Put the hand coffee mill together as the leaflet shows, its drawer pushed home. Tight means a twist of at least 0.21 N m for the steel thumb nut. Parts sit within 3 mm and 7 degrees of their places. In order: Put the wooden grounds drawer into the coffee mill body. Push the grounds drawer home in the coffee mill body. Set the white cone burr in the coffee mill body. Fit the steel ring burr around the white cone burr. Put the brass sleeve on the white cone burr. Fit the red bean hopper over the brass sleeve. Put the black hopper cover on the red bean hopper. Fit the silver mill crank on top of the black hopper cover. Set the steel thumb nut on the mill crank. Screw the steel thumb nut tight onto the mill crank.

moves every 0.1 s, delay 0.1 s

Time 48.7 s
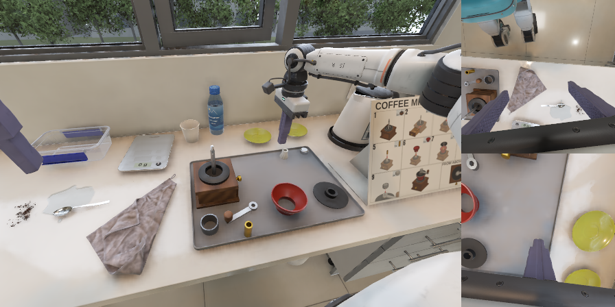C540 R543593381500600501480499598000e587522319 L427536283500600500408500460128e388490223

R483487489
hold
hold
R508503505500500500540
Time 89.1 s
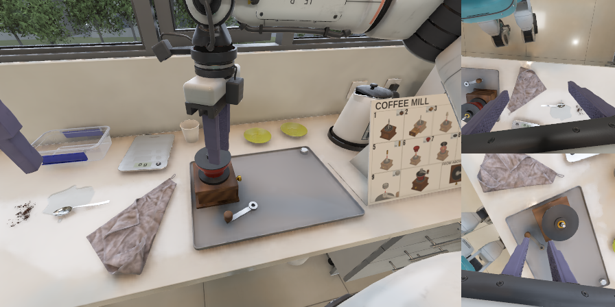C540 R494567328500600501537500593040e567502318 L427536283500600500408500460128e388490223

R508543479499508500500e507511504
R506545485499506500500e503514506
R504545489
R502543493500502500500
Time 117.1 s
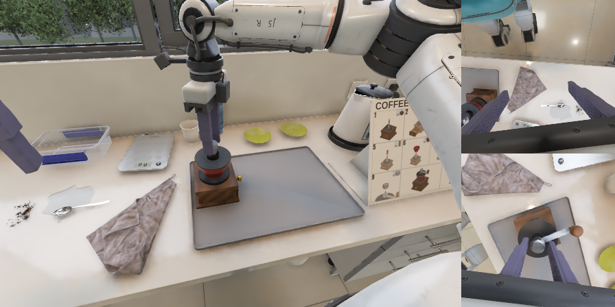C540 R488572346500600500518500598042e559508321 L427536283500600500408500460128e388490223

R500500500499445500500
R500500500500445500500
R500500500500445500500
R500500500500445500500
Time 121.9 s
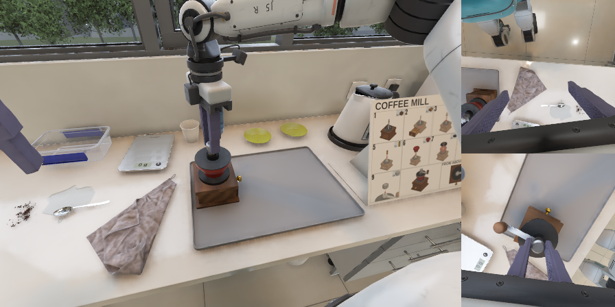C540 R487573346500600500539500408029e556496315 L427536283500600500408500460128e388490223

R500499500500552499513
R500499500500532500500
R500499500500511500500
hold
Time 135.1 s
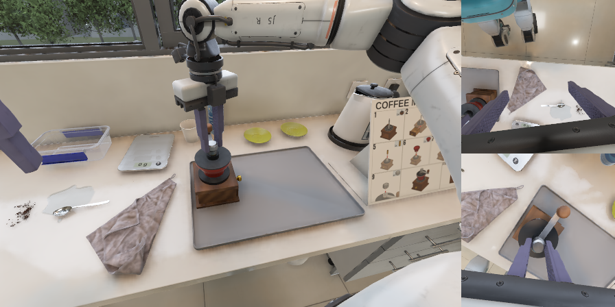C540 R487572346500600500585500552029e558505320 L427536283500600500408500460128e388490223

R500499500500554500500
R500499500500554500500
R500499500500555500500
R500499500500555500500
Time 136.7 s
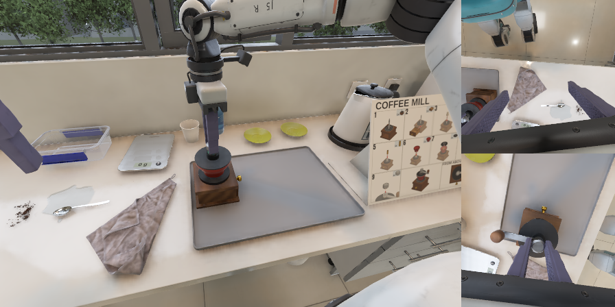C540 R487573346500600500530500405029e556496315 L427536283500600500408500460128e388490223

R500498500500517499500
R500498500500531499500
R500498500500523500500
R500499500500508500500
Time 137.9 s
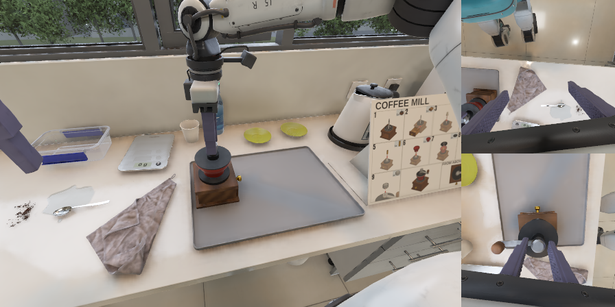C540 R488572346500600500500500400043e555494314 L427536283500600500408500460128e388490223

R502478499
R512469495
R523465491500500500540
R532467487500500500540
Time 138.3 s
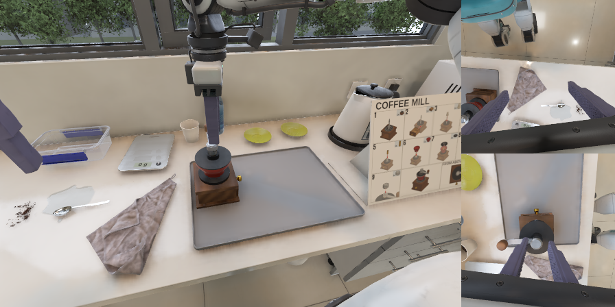C540 R491561345500600500500500400043e557491312 L427536283500600500408500460128e388490223

R538471485500500500540
R541476485499500500540
R540481485499500499540e537495484
R532488488499500499540e528497487
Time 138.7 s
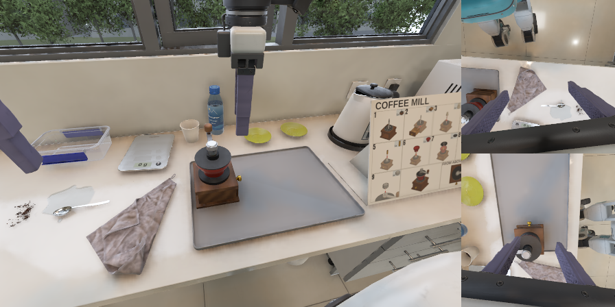C540 R507549338499600500500500400083e573486306 L427536283500600500408500460128e388490223

R522494491499500499540
R512499496499500499540
R504500499500500499538
hold
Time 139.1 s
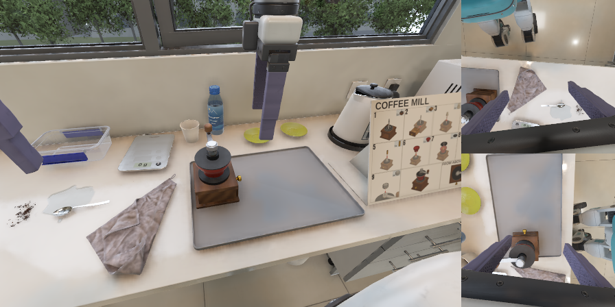C540 R515547335500600500500500400123e582486301 L427536283500600500408500460128e388490223

hold
hold
hold
hold
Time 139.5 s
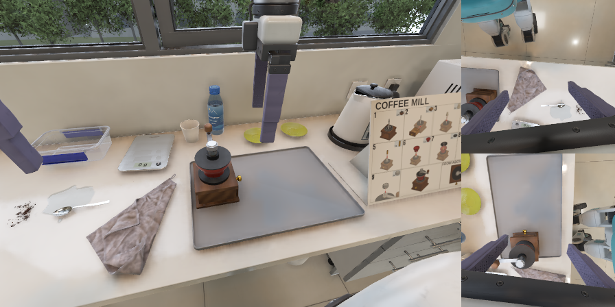C540 R515547335500600500500500400128e582486301 L426536283500600500408500460128e388490223

hold
hold
hold
hold
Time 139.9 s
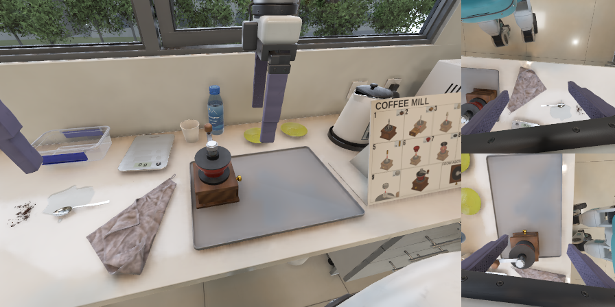C540 R515547335500600500500500400128e582486301 L427536283500600500408500460128e388490223

hold
hold
hold
hold
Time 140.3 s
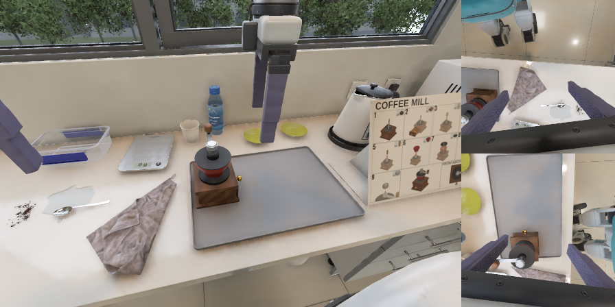C540 R515547335500600500500500400128e582486301 L427536283500600500408500460128e388490223

hold
hold
hold
hold
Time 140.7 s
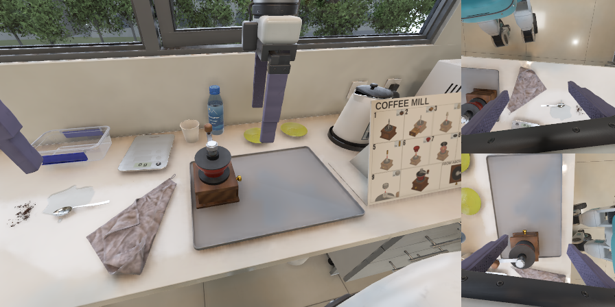C540 R515547335500600500500500400128e582486301 L427536283500600500408500460128e388490223

done
